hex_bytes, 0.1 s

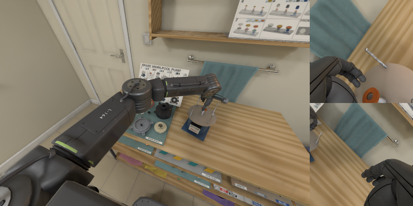R 476 228 146, 0 100 0, 31 0 95, 81, tips 13 -10 103, 18 89 104, 3 90 105, -11 90 102, -24 88 86. L 284 407 421, -5 100 -3, -64 -6 -76, 46, tips 13 -10 105, 20 -69 105, 5 -68 105, -8 -34 55, -18 -33 50. Base. Head 18 42. Camera 610, 0 67 74, 100 0 0

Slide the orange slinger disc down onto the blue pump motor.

8008008008008008000008008008008008008008008008008008008008008008007FD7FD81C81A80F7E26D6800800800800800800800800800800800800800800800800800800800800
